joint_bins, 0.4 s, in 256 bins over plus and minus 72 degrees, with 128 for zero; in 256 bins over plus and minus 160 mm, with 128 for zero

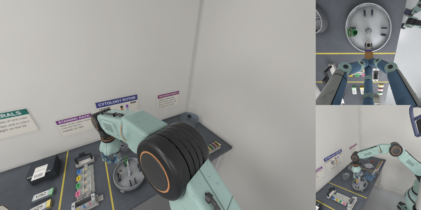R joints -39 37 67 -6 68 -131, 463 383 187, 1 1 -100, -99 13 0, 0, tips 0 -7 147, 7 4 147, -8 5 147. Torso joints 246. Base. Head -5 30. Camera 64 202 720, 87 -8 -49, -9 -100 0

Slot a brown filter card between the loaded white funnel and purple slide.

128 130 129 128 125 128 0 128 128 128 128 128 128 128 128 128 128 128 128 128 128 128
